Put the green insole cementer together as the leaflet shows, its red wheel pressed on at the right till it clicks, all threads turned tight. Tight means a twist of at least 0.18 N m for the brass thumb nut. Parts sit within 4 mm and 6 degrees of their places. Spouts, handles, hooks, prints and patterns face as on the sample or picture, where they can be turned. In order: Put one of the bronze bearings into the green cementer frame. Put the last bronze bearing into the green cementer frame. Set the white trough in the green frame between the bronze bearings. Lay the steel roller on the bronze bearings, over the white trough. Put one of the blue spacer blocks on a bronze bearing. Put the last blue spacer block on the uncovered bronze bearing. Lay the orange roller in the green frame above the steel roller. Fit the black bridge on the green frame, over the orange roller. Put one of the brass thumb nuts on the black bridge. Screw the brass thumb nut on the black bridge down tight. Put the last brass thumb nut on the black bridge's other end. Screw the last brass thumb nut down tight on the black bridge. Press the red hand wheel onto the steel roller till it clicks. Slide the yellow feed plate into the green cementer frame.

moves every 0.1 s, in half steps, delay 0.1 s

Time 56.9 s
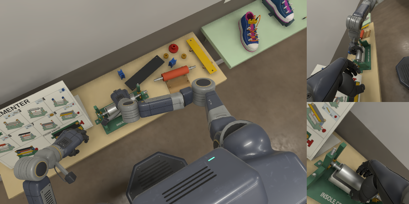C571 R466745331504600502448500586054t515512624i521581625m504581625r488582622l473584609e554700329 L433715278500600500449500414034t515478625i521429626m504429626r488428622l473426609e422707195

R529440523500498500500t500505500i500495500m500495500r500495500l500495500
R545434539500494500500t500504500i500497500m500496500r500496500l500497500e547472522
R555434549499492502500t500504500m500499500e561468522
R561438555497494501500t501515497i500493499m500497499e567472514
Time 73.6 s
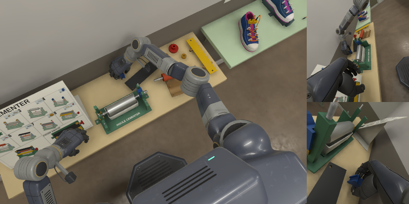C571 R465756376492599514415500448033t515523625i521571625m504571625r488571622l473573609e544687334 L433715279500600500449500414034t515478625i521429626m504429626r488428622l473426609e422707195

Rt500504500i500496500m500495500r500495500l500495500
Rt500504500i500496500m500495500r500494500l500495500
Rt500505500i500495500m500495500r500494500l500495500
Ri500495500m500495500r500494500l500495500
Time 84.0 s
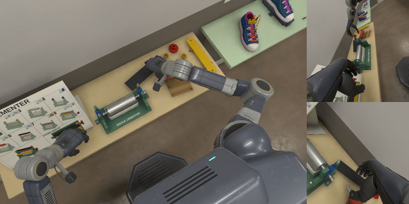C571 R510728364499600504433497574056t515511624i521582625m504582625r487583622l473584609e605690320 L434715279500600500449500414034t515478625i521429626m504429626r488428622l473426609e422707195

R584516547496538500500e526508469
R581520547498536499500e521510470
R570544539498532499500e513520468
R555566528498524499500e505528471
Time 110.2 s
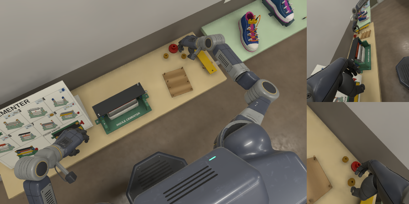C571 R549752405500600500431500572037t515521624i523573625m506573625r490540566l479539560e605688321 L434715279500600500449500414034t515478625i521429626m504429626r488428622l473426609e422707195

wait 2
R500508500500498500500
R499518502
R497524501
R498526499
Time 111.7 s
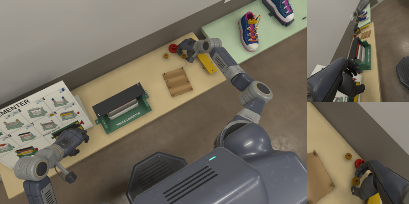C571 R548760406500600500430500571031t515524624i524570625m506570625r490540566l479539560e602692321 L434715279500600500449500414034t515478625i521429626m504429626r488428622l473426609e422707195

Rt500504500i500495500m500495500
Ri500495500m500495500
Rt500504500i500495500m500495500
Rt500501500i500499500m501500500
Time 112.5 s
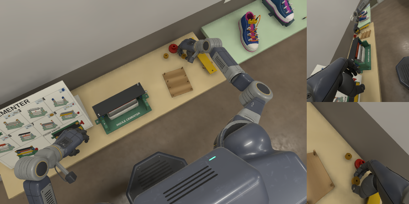C571 R548760406500600500430500571021t515528624i524564625m506564625r490540564l479539557e602692321 L434715279500600500449500414034t515478625i521429626m504429626r488428622l473426609e422707195

Rr500500497l501501497
hold
Rr500500497l500500498
R501498498r500500497l500500498
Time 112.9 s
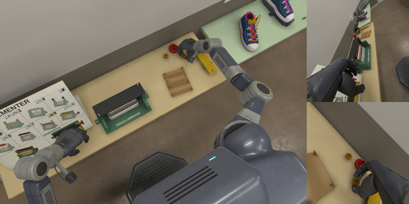C571 R548760406500600500430500571021t515527624i524563626m506563625r490540561l479540555e602692321 L434715279500600500449500414034t515478625i521429626m504429626r488428622l473426609e422707195

R501480498
R499456497r500501497l500501498e513476505
R491432488500492500500e519466506
R479418477500482500500e519466506
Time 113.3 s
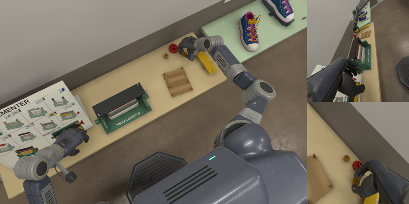C571 R547751405500600500428500569021t515528624i524564626m506563625r490541557l479541552e605687322 L434715279500600500449500414034t515478625i521429626m504429626r488428622l473426609e422707195

R468430466499474502500r500501499l500501499e513474505
R459452459499466502500
R454468456500464500500
R452472455500464500500r499501499
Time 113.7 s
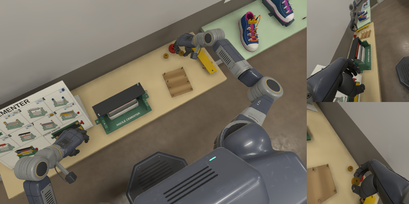C571 R539740397500600500414500551021t515528624i524564626m506563625r490542556l478542551e607684322 L434715279500600500449500414034t515478625i521429626m504429626r488428622l473426609e422707195

R453474453500464500500
R454474454500464500500e488492514
R456474455500464500500e487488516
R454474454499464502500e483490518
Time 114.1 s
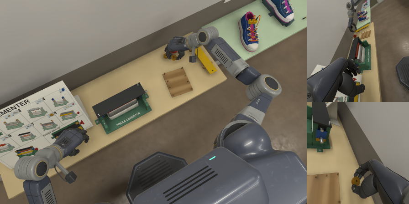C571 R528734387500600501403500525021t515528624i524564626m506563625r490542556l478542551e605682325 L434715279500600500449500414034t515478625i521429626m504429626r488428622l473426609e422707195

R454474454499464502500e480492519
R454474454500464500500e478492520
R454474454500464500500e474490522
R454474454500464500500e471488523
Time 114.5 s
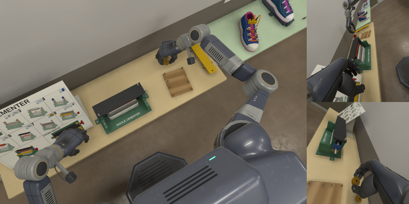C571 R519729378500600500400500500021t515528624i524564626m506563625r490542556l478542551e602681327 L434715279500600500449500414034t515478625i521429626m504429626r488428622l473426609e422707195

R454472454500464500500e469488524
R454472454500464500500e466488525
R454474454500464500500e464488524
R456476455500464500500e460488523
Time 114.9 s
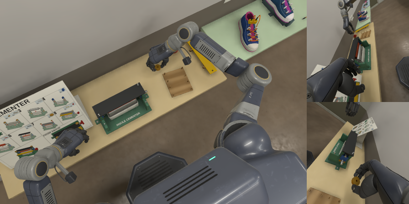C571 R508723367500600501405500469021t515528624i524564626m506563625r490542556l478542551e593677334 L434715279500600500449500414034t515478625i521429626m504429626r488428622l473426609e422707195

R456474455498464499500e458486522
R454474454497464501500e453486522
R454474454499464502500e452486521
R456474455500464500500e448486519
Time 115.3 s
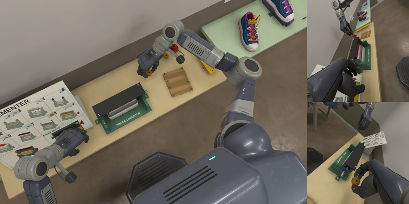C571 R497718357500600500418500443021t515528624i524564626m506563625r490542556l478542551e584674338 L434715279500600500449500414034t515478625i521429626m504429626r488428622l473426609e422707195

R456478455500464500500e445488517
R455484457500466500500e444488515
R469504469500476500500e457500508
R486526483500488500500e479510500
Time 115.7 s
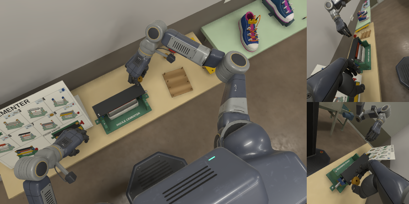C571 R488715349500600500434500425021t515528624i524564626m506563625r490542556l478542551e573672341 L433715279500600500449500414034t515478625i521429626m504429626r488428622l473426609e422707195

R498524492
R502508497t502509498m500496498r500501500
hold
hold
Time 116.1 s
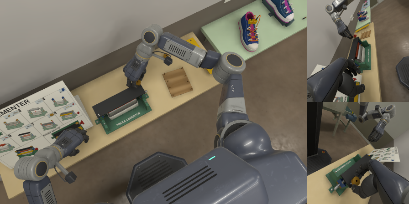C571 R488719348500600500435500424021t516527624i524564626m506563625r490543556l478542551e572673341 L434715279500600500449500414034t515478625i521429626m504429626r488428622l473426609e422707195

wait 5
R503500499
hold
hold
hold
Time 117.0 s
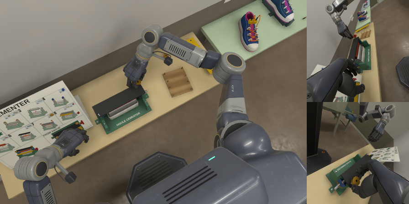C571 R488719348500600500435500424021t516527624i524564626m506563625r490543556l478542551e572674341 L434715279500600500449500414034t515478625i521429626m504429626r488428622l473426609e422707195

R503502499498500499500
R500504500497500496500
R497506501
R500508500
R503508499
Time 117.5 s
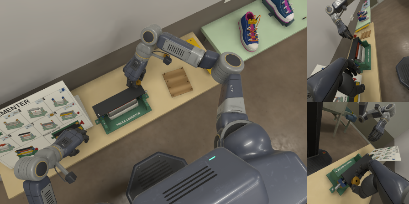C571 R487720349502600499435500424021t516527624i524564626m506563625r490543556l478542551e570674341 L434715279500600500449500414034t515478625i521429626m504429626r488428622l473426609e422707195

R503508499500500500500
R501508498
R501508498
R503508499
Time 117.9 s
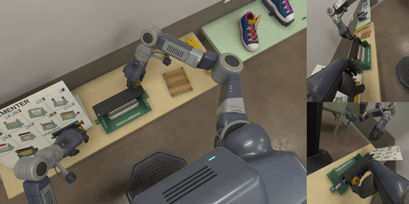C571 R487722349502600499435500424021t516527624i524564626m506563625r490543556l478542551e570675341 L434715279500600500449500414034t515478625i521429626m504429626r488428622l473426609e422707195

R503506499t500509498m500497499
R503504499
Rt500508498i499495498m500497499
Rt500503499i500498499m500499499
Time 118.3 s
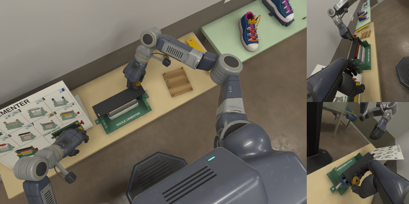C571 R487724349502600499435500424021t516528624i524564626m506564625r490543556l478542551e570676341 L434715278500600500449500414034t515478625i521429626m504429626r488428622l473426609e422707195

Rt500499500i500501500m500501500
Rt500498500i500502500m500502500
Rt500497500i500503500m500503500
Rt500496500i500504500m500504500
Rt500495500i500508500m500508500r500498503l501498502
R502498497i500506500m500506500r500497504l501498503
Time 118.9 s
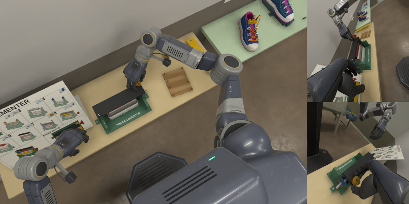C571 R488724349502600499435500424030t516524624i524569626m506568625r490543556l478542551e570676341 L434715279500600500449500414034t515478625i521429626m504429626r488428622l473426609e422707195

Ri500503500r500498506l500498505
Rt499499500l500499504
hold
Rr500500502l501500502
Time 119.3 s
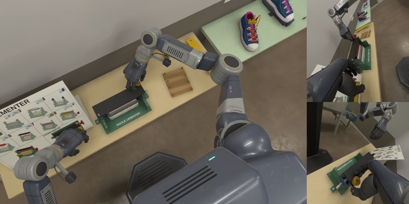C571 R488724349502600499435500424037t516521624i524573626m506573625r490540562l478539556e570676341 L434715279500600500449500414034t515478625i521429626m504429626r488428622l473426609e422707195

Rr500500502
Rr500500502l501500502
Rr500500502
Rr500500502l500500501
R498500495502500501500
R497502489503500504500
R501502473503500504500
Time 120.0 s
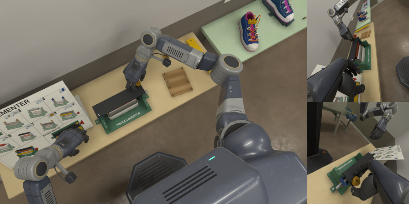C571 R487724348501600499435500424037t515521624i524573626m506573625r490540566l479539559e571676341 L434715279500600500449500414034t515478625i521429626m504429626r488428622l473426609e422707195

R507500458
R495498456t501502500e505502498
R470498463t502505500e482496504
R457498487t500506500
